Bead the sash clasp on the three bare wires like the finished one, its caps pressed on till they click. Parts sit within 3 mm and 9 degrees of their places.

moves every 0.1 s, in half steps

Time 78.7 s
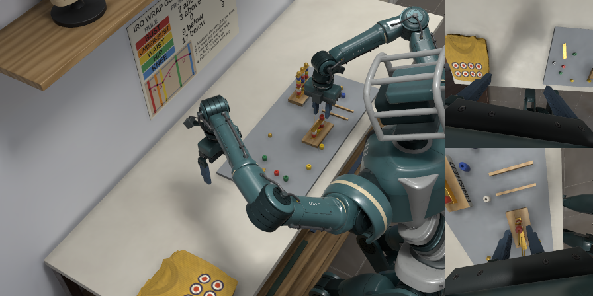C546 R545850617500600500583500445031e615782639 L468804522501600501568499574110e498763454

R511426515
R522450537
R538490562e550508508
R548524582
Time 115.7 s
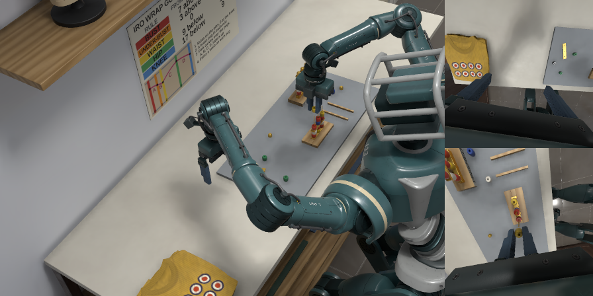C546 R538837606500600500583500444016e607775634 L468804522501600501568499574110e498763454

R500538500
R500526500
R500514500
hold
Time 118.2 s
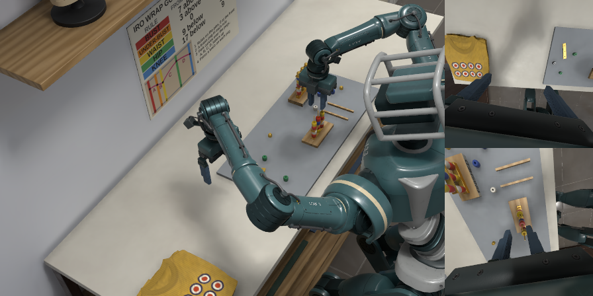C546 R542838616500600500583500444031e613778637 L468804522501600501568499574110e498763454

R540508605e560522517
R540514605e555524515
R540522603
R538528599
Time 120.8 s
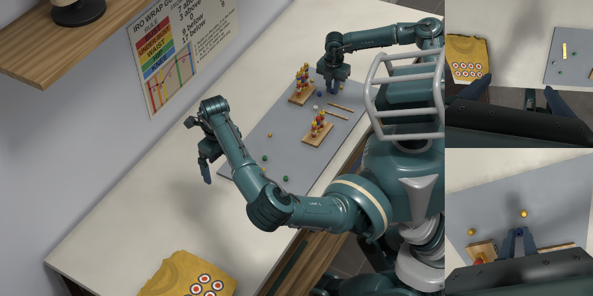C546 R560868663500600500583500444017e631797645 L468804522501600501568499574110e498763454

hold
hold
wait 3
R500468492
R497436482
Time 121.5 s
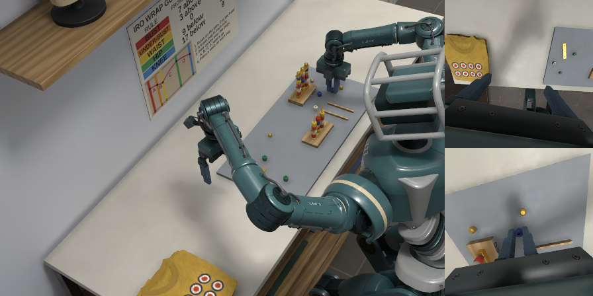C546 R560866662500600500583500444016e631797644 L468804522501600501568499574110e498763454

R487420456
R477426432e491462490
R472434414e482460489
R470440409e478462488
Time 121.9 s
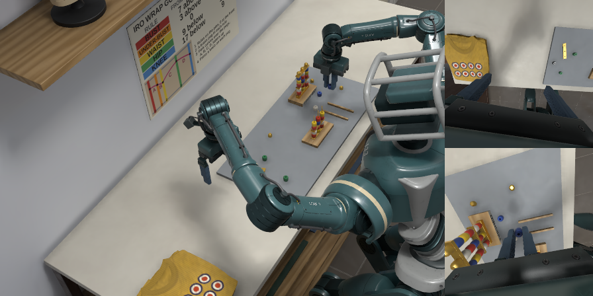C546 R555849647500600500583500444016e630789643 L468804522501600501568499574110e498763454

R469444405e471464488
R468448403e466462485
R468452403e462462484
R471458406e459466483
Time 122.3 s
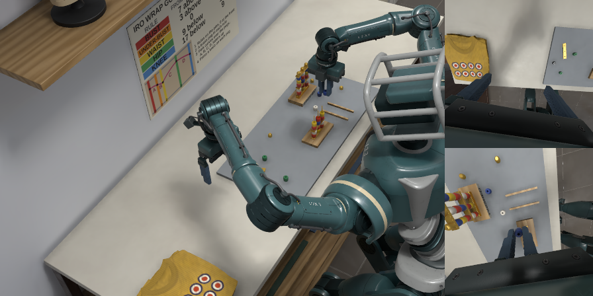C546 R548838627500600500583500444016e623782640 L468804522501600501568499573110e498763454

R474468420e464470484
R481482443
R491492469
hold
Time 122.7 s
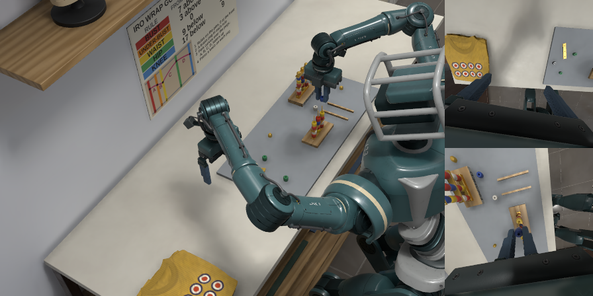C546 R545835617500600500583500444016e617777637 L468804522501600501568499574110e498763454

hold
hold
hold
R498518501
R498534501
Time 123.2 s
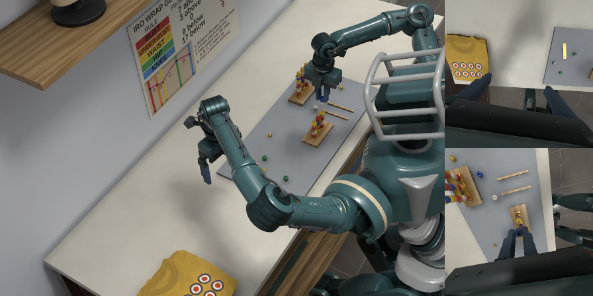C546 R545836617500600500583500444016e617778637 L468804522501600501568499574110e498763454

R500536500
R500530500
R502532499
R500536500
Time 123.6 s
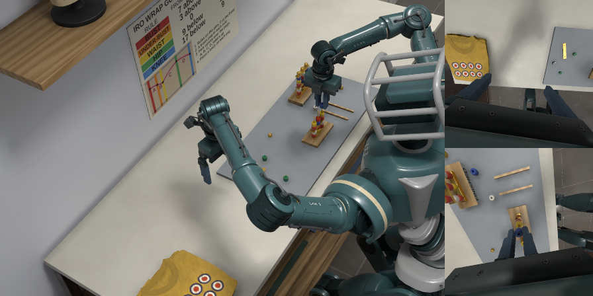C546 R545843617500600500583500444016e616780638 L468804522501600501568499574110e498763454

R500530500
R500518500
R500508500
hold
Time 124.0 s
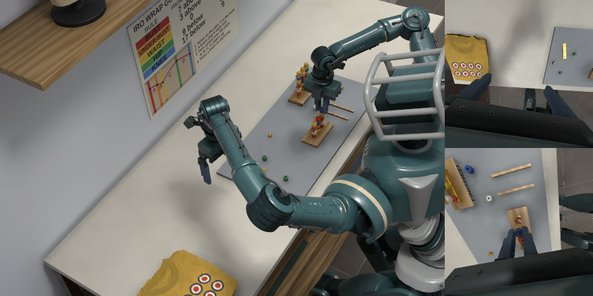C546 R545847617500600500583500444016e616782639 L468804522501600501568499574110e498763454

hold
R500500500
R500500500500500500515
hold
hold
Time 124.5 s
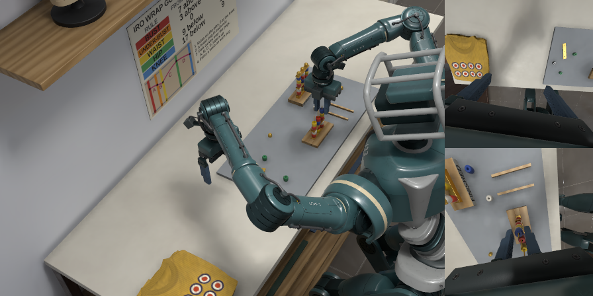C546 R545847617500600500583500444024e616782639 L468804522501600501568499574110e498763454

hold
R500496500
R500470500
R499444504500504500500e507476489
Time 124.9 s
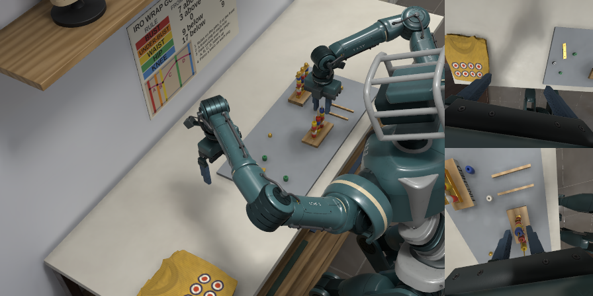C546 R545845617500600500583500444031e616782639 L468804522501600501568499574110e498763454

R498442520500518500500e512476490
R497462539500530500500e511486495
R495492554500536500500e507502502
R493518561500538500500e504510505
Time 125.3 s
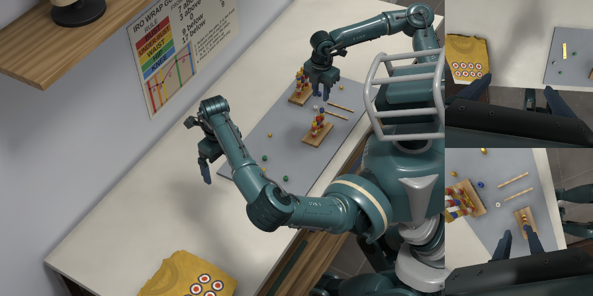C546 R544837624500600500572500430031e618779638 L468804522501600501568499574110e498763454

R493536559500538500500
R493544554500538500500
R494552548500538500500
R496556541500536500500
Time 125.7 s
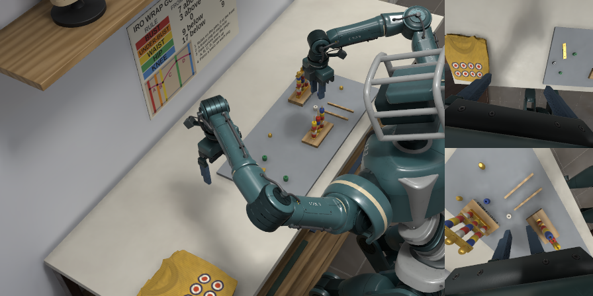C546 R543846635501600499550499413031e617783640 L468804522501600501568499574110e498763454

R496560535501536502500
R496560528501536502500
R498558520500534500500
R499550511502528499500
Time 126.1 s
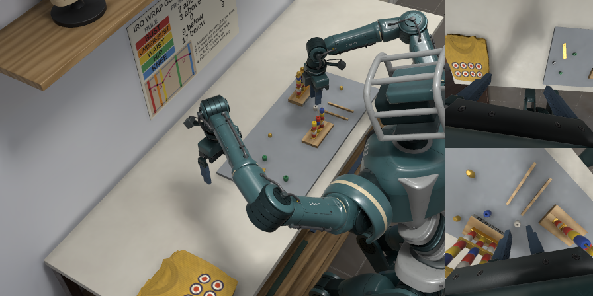C546 R543858641500600499526499403031e616788641 L468804522501600501568499574110e498763454

R499530502502516499500
hold
hold
hold
hold
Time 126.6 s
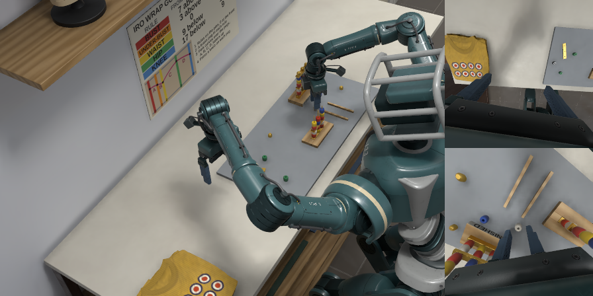C546 R542862642500600500519500402031e615789642 L468804522501600501568499574110e498763454

R500518500e500500500
R500534500
R500534500
R500518500
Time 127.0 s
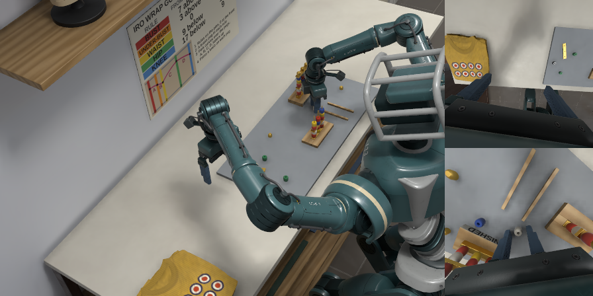C546 R542867642501600500519500402031e614790642 L468804522501600501568499574110e498763454

R500508500
hold
hold
R500500500500500500469
hold
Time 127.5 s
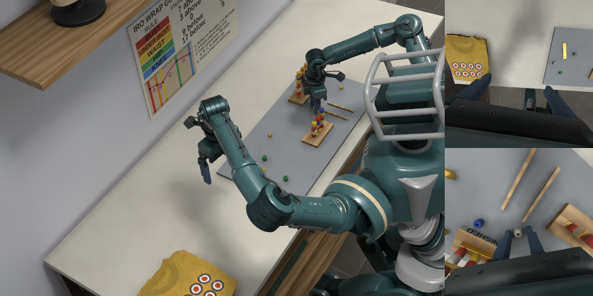C546 R542868642501600500519500402031e614791642 L468804522501600501568499574110e498763454

hold
hold
hold
hold
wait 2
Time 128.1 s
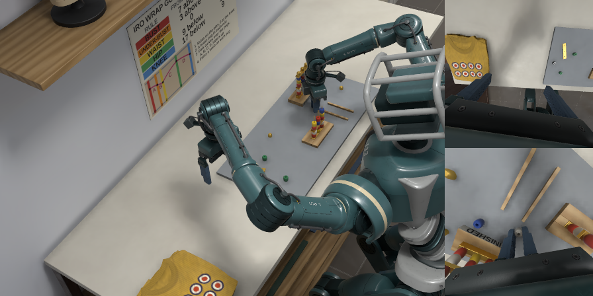C546 R542868642501600500519500402016e614791642 L468804522501600501568499574110e498763454

R500472500500496500500
R501444498500490500500
R499428490501478502500
R501430481500468500500
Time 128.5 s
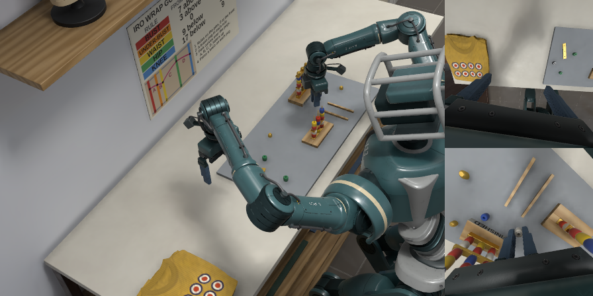C546 R543859641500600500527500404016e616788641 L468804522501600501568499574110e498763454

R500432471500464500500
R499434463499464498500e500470487
R498440452499464498500e498468486
R498446446499462498500
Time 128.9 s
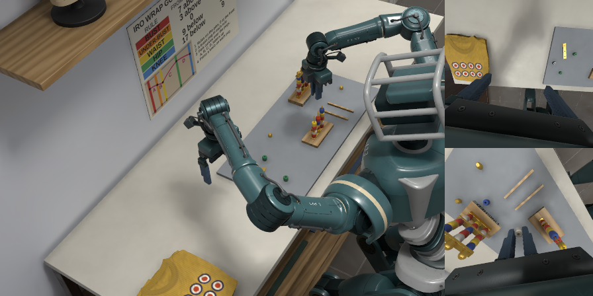C546 R542845634500600500551500414016e616782639 L468804522501600501568499574110e498763454

R497452442500464500500
R498456440500464500500
R497462434500464500500
R497470434498464501500
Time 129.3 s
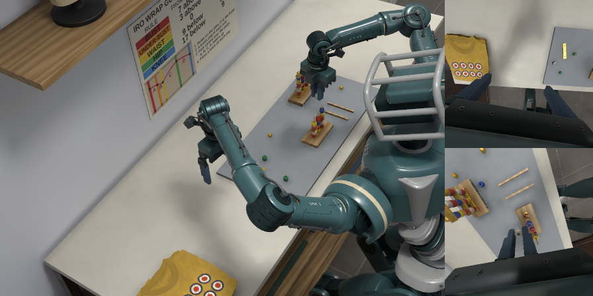C546 R542836621500600501572501430016e615777637 L468804522501600501568499574110e498763454

R497488442498470499500
R499502454499476498500
R501508475500486500500
hold
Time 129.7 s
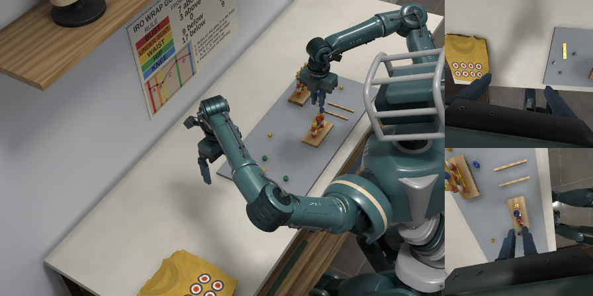C546 R541835612500600500583500444016e612776636 L468804522501600501568499574110e498763454

R500500500
hold
hold
hold
R500518500
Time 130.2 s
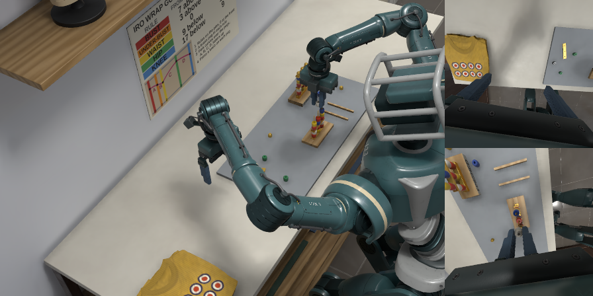C546 R541835612500600500583500444016e612776636 L468804522501600501568499574110e498763454

R500534500
R500538500e497508503
R501530502
R500530500
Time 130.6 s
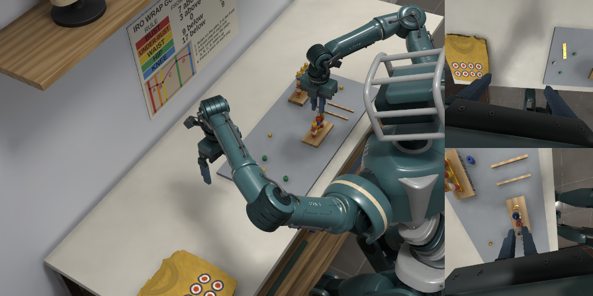C546 R541841612500600500583500444016e611778636 L468804522501600501568499574110e498763454

R500536500
R500532500
R500520500
hold
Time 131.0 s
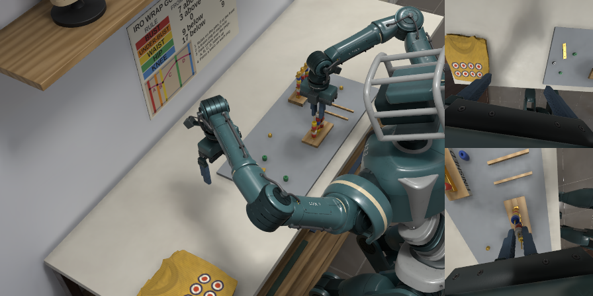C546 R541847612500600500583500444016e611781637 L468804522501600501568499574110e498763454

hold
hold
R500500500500500500516
hold
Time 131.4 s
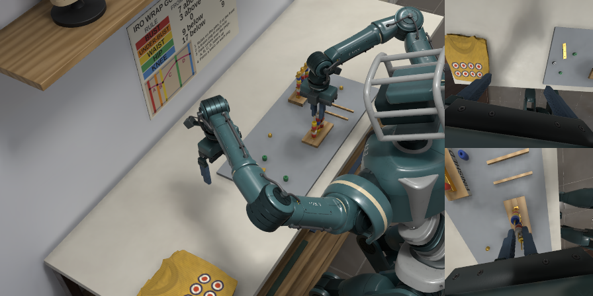C546 R541848611500600500583500444020e610781637 L468804522501600501568499574110e498763454

hold
hold
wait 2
R500484500500498500500
R501454502500496500500
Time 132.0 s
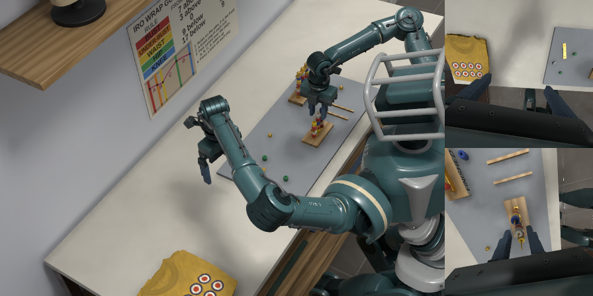C546 R541847612500600500583500444032e611781637 L468804522501600501568499574110e498763454

R502442514502488499500
R504458534502476499500
R507482550503466497500
R510494560503462497500e517508507
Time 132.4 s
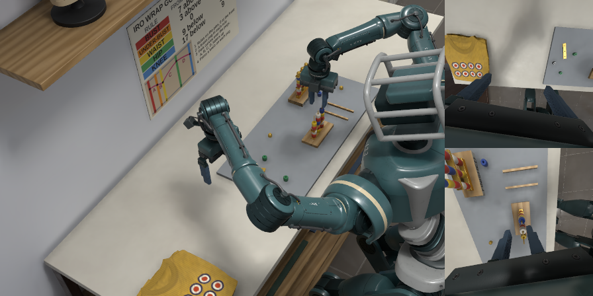C546 R542838618500600501591500458032e614780638 L468804522501600501568499574110e498763454

R510500560504460499500
R508502560504460499500
R508506560506460498500
R507510558506462498500
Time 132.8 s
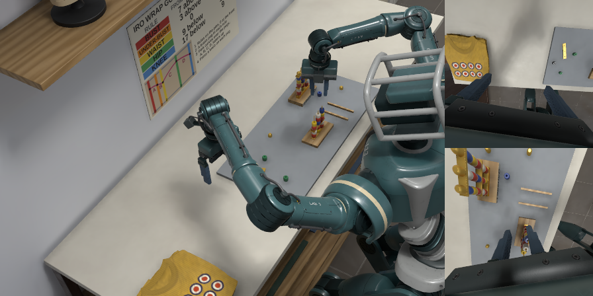C546 R544838630501600504599500485032e617782639 L468804522501600501568499574110e498763454

R507514558504460501500
R507516558504460501500
R507518556504462501500
R509520556504462501500
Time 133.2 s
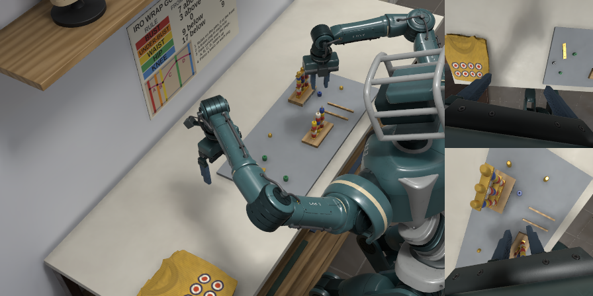C546 R546842642499600507599500513032e621787642 L468804522501600501568499574110e498763454

R508524554504460501500
R507528552504460501500e514516506
R504534549504460501500e512514505
R503538545504462501500
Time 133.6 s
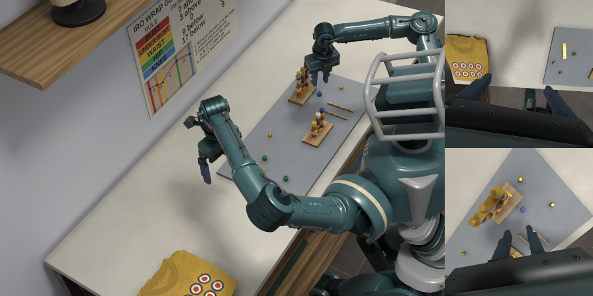C546 R547848653496600509591500541032e624791643 L468804522501600501568499574110e498763454

R503544539504462501500
R504548532505460503500
R503550522503462503500
R500548515503466503500
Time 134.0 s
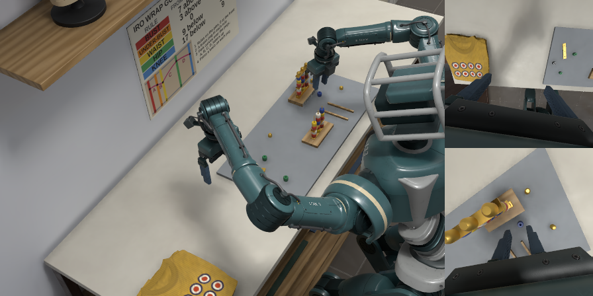C546 R548857660492599510577500564032e626796644 L468804522501600501568499574110e498763454

R500536506502476501500
R501518502502488501500
R500504500500496500500
hold
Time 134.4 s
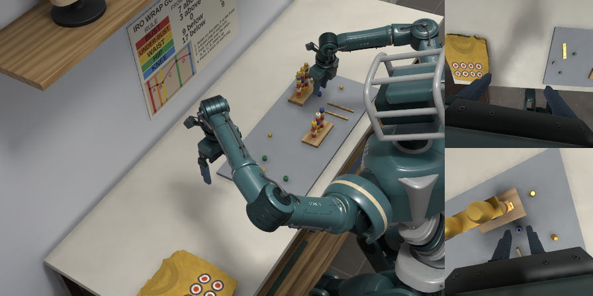C546 R548862661490599510569500572032e627798645 L468804522501600501568499574110e498763454

hold
hold
R499518498
R498534499
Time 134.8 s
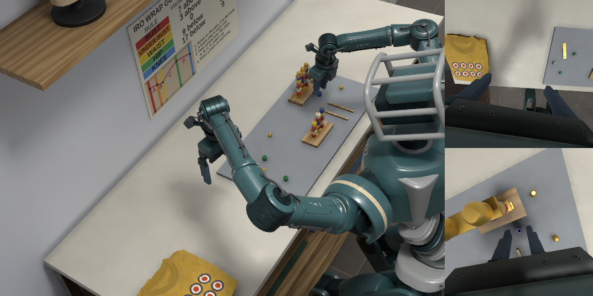C546 R548864660490599510569500572032e627799645 L468804522501600501568499574110e498763454

R500534500
R501518502
R500508500
R500502500
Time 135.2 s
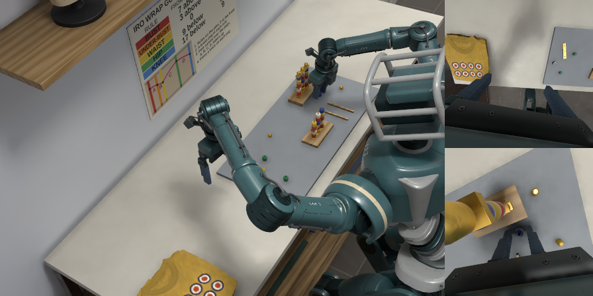C546 R548868660490599510569500572032e627801645 L468804522501600501568499574110e498763454

hold
R500500500500500500469
R500500500
hold
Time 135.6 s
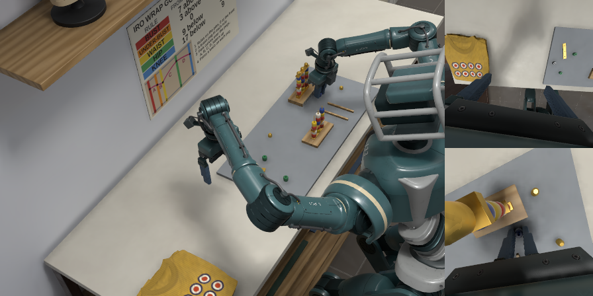C546 R548868661490599510569500572017e626801645 L468804522501600501568499574110e498763454

hold
hold
hold
R499474498500506500500
R501448496500512500500
